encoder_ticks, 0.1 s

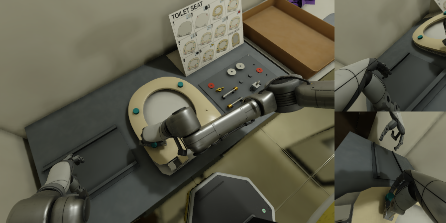R joints 41 9 -75 92 19 -58 37, 500 186 41, 2 2 -100, 58 82 3, 12, tips 16 31 122, 18 70 124, 7 48 70, -11 45 63. L joints -1 57 -14 113 43 -55 20, 535 456 102, 0 -1 -100, -98 18 0, 83, tips 10 -1 134, 25 -101 135, 7 -101 136, -11 -43 71. Torso joints 843. Base. Camera 295 226 711, 40 -22 -89, -56 -83 -4
2514,2154,1195,3100,2261,1390,2470,12,16,31,122,18,70,124,7,48,70,-11,45,63,2032,2702,1889,3339,2533,1424,2274,83,10,-1,134,25,-101,135,7,-101,136,-11,-43,71,843,0,0,2048

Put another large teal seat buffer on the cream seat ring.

2512,2152,1194,3094,2258,1395,2469,0,16,35,121,19,65,122,7,48,70,-11,45,63,2032,2702,1889,3339,2533,1424,2274,84,10,-1,134,25,-101,135,7,-101,136,-11,-44,71,843,0,0,2048
